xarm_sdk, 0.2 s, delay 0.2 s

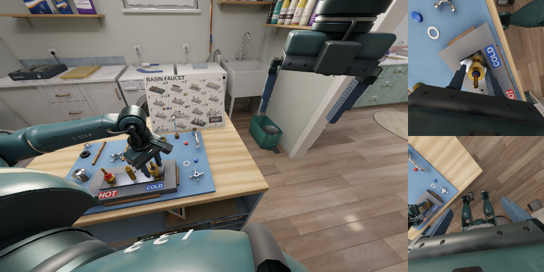R 388 -66 358, 0 0 -100, 0 -100 0, 110. L 324 295 85, 0 0 -100, -98 22 0, 44. Base. Camera 109 28 492, 71 25 -66, 33 -94 0
right.set_servo_cartesian([387.6, -66.0, 357.8, -180.0, 0.0, 0.0])
right.set_gripper_position(850)
left.set_servo_cartesian([324.1, 294.9, 84.9, -179.9, -0.1, -102.5])
left.set_gripper_position(339)
base.move(0.0, 0.0, 0.0)

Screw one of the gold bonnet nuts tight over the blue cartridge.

right.set_servo_cartesian([387.5, -65.9, 357.4, -180.0, 0.0, 0.0])
left.set_servo_cartesian([324.1, 294.8, 84.9, -180.1, 0.3, -94.0])
left.set_gripper_position(231)
base.move(-0.3, 0.0, 0.0)
